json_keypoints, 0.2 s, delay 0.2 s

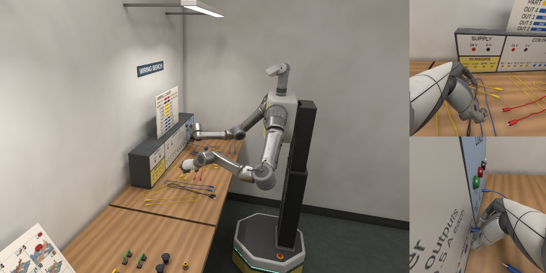R 772 -251 56, 57 10 -82, -8 -98 -17, 2, tips 17 37 122, 19 63 123, 7 48 68, -11 46 60. L 557 338 141, 9 -59 -80, -99 -17 1, 42, tips 12 -10 132, 16 -88 130, 7 -47 81, -10 -44 71. Base. Camera 133 1687 932, 22 -90 -37, -97 -25 2
{"right": {"points": [703.8, -262.5, 153.9, 773.0, -240.0, 57.8, 771.2, -262.0, 54.0], "thumb": [17.4, 36.9, 121.9], "index": [19.1, 62.5, 123.3], "middle": [7.3, 48.5, 67.9], "ring": [-10.8, 46.2, 60.4]}, "left": {"points": [545.5, 409.5, 237.2, 526.5, 333.3, 141.4, 587.2, 343.5, 141.0], "thumb": [12.1, -9.9, 131.9], "index": [16.5, -88.5, 130.2], "middle": [6.9, -46.9, 80.8], "ring": [-10.4, -43.5, 71.4]}, "base": [0.0, 0.0, 0.000]}

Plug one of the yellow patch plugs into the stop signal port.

{"right": {"points": [665.3, -270.2, 198.2, 733.8, -239.8, 103.1, 733.2, -271.8, 97.9], "thumb": [16.5, 30.2, 121.9], "index": [17.5, 70.8, 123.7], "middle": [6.8, 47.7, 76.7], "ring": [-10.8, 42.8, 69.3]}, "left": {"points": [641.0, 362.3, 182.2, 602.1, 298.4, 86.4, 639.9, 287.5, 86.3], "thumb": [15.8, -25.5, 122.1], "index": [17.5, -74.0, 123.6], "middle": [6.5, -46.8, 80.8], "ring": [-10.4, -43.4, 71.9]}, "base": [-0.3, 0.0, 0.000]}
